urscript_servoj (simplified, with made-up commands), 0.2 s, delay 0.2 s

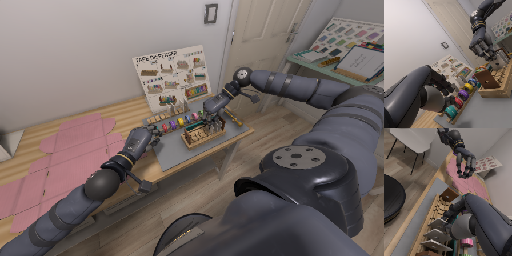R joints 48 90 -53 111 129 -66 -69, 392 -334 99, 2 11 -99, 17 98 11, 0, tips 15 40 124, 24 52 125, 7 53 125, -10 42 56, -22 42 51. L joints 45 30 -70 127 3 -38 50, 436 -105 119, 40 -59 -70, -41 57 -71, 5, tips 15 -36 125, 21 -57 125, 4 -57 126, -13 -58 122, -28 -59 109. Torso joints 605. Base. Head -34 49. Camera 115 -44 514, 55 -37 -75, -57 -83 0
right: servoj([0.8403, 1.5716, -0.9207, 1.9440, 2.2430, -1.1446, -1.2046])
right: rq_move(255)
right: set_thumb([0.015, 0.040, 0.124])
right: set_index([0.024, 0.052, 0.125])
right: set_middle([0.007, 0.053, 0.125])
right: set_ring([-0.010, 0.042, 0.056])
right: set_little([-0.022, 0.042, 0.051])
left: servoj([0.7825, 0.5278, -1.2222, 2.2175, 0.0578, -0.6629, 0.8712])
left: rq_move(241)
left: set_thumb([0.015, -0.036, 0.125])
left: set_index([0.021, -0.057, 0.125])
left: set_middle([0.004, -0.057, 0.126])
left: set_ring([-0.013, -0.058, 0.122])
left: set_little([-0.028, -0.059, 0.109])
set_torso([0.605])
set_base([0.000, 0.000, 0.0000])
set_head([-0.6005, 0.8483])

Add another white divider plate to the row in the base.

right: rq_move(244)
right: set_thumb([0.015, 0.037, 0.124])
right: set_index([0.024, 0.055, 0.125])
right: set_middle([0.006, 0.056, 0.125])
right: set_ring([-0.010, 0.042, 0.057])
left: rq_move(242)
left: set_thumb([0.015, -0.037, 0.125])
left: set_middle([0.004, -0.056, 0.125])
left: set_ring([-0.012, -0.058, 0.122])
set_base([0.000, 0.000, 0.0001])
set_head([-0.5989, 0.8483])
